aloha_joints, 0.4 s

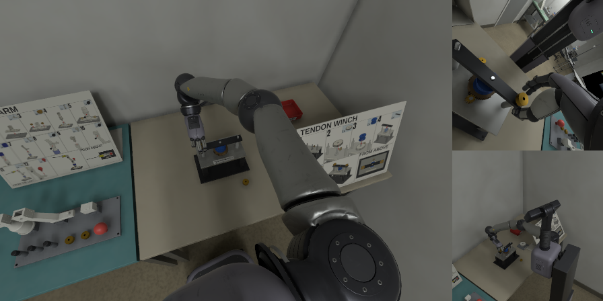R joints 90 15 58 44 137 100 34, 508 -109 172, -3 1 -100, -98 21 3, 38, tips 13 14 104, 20 65 105, 6 64 105, -8 34 56. Torso joints 845. Base. Head -24 57. Camera 116 -29 743, 49 -22 -84, -41 -91 0
[1.576, 0.264, 1.009, 0.776, 2.383, 1.746, 0.599, 0.47, 0.013, 0.014, 0.104, 0.020, 0.065, 0.105, 0.006, 0.064, 0.105, -0.008, 0.034, 0.056, 0.845, 0.000, 0.000, 0.000, -0.419, 1.002]

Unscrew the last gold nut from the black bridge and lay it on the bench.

[1.654, 0.652, 1.038, 1.246, 2.537, 1.126, 1.482, 0.47, 0.013, 0.014, 0.104, 0.020, 0.065, 0.105, 0.006, 0.064, 0.105, -0.008, 0.034, 0.056, 0.845, 0.000, 0.000, 0.000, -0.419, 0.999]
